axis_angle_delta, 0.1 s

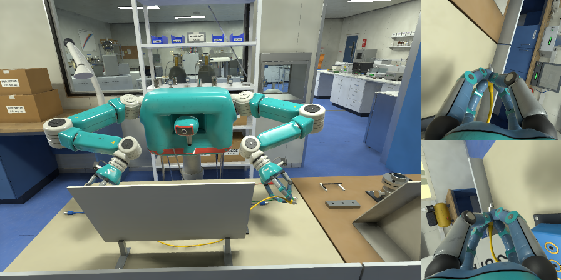R 491 -301 142, 66 -49 -57, 1 77 -64, 3, tips 0 -2 120, 6 0 123, 0 14 121, -14 0 121. L 501 346 135, 63 52 -59, -2 76 65, 3, tips 0 1 121, 6 0 123, 0 -15 121, -14 0 121. Base. Camera 1118 80 582, -93 2 -36, 3 100 -2

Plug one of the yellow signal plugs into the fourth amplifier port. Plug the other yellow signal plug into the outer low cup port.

right position: -0.7 1.0 1.0; rotation: 0.83 -0.54 -0.11 9.1; gripper: 0.0; thumb: 0.0 1.6 -1.2; index: -3.0 0.0 -2.5; middle: 0.0 -2.7 -2.0; ring: 2.7 0.0 -1.9
left position: -0.7 -1.4 1.0; rotation: -0.80 -0.59 0.11 9.2; gripper: 0.0; thumb: 0.0 -1.8 -1.4; index: -3.0 0.0 -2.6; middle: 0.0 2.7 -1.9; ring: 2.5 0.0 -1.8
base: 0.0 0.0 0.0
